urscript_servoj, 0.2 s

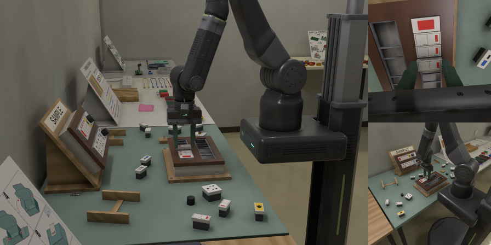R joints -15 41 117 -1 22 -74, 399 25 87, 0 0 -100, 100 -1 0, 44. Torso joints 506. Base. Camera 552 1292 544, -11 -95 -29, -99 12 -1
servoj([-0.2681, 0.7176, 2.0431, -0.0113, 0.3834, -1.2866])
rq_move(153)
set_torso([0.506])
set_base([0.000, 0.000, 0.0000])

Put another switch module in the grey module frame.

servoj([-0.2671, 0.7325, 2.0398, -0.0086, 0.3720, -1.2903])
rq_move(175)
set_base([0.000, 0.000, -0.0001])
